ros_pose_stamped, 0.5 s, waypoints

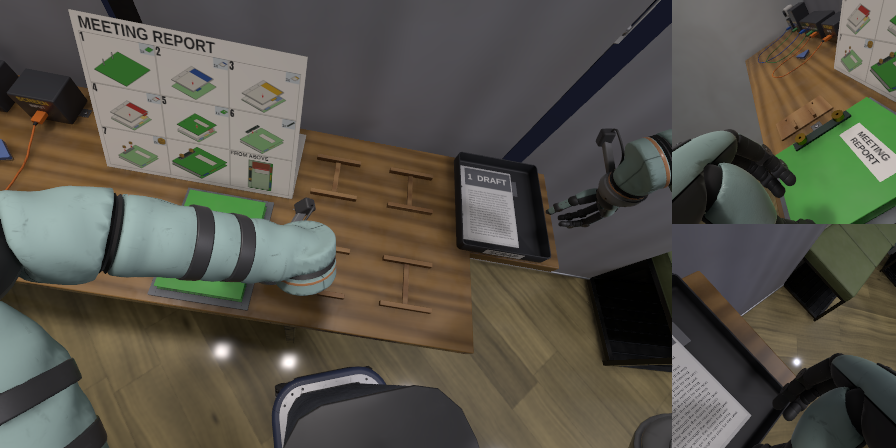R 435 -435 149, 14 44 -89, -27 -84 -47, 32, tips 13 17 104, 17 62 105, 3 62 105. L 433 176 137, 21 -4 -98, -18 -98 0, 31, tips 13 -17 104, 18 -61 106, 3 -61 105. Base. Camera 242 118 679, 39 -18 -90, -18 -98 12
right_pose: {position: {x: 0.4348, y: -0.4352, z: 0.1494}, orientation: {x: -0.959, y: 0.151, z: -0.038, w: 0.237}}
right_gripper: {position: 0.0320}
right_thumb: {thumb_x: 0.0127, thumb_y: 0.0170, thumb_z: 0.1043}
right_index: {index_x: 0.0174, index_y: 0.0617, index_z: 0.1053}
right_middle: {middle_x: 0.0032, middle_y: 0.0616, middle_z: 0.1048}
left_pose: {position: {x: 0.4330, y: 0.1762, z: 0.1371}, orientation: {x: 0.990, y: -0.091, z: 0.107, w: 0.009}}
left_gripper: {position: 0.0314}
left_thumb: {thumb_x: 0.0130, thumb_y: -0.0173, thumb_z: 0.1045}
left_index: {index_x: 0.0176, index_y: -0.0614, index_z: 0.1055}
left_middle: {middle_x: 0.0029, middle_y: -0.0612, middle_z: 0.1053}
base: {forward: 0.0000, left: 0.0000, turn_left: 0.000}

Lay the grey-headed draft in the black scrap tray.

finished: true
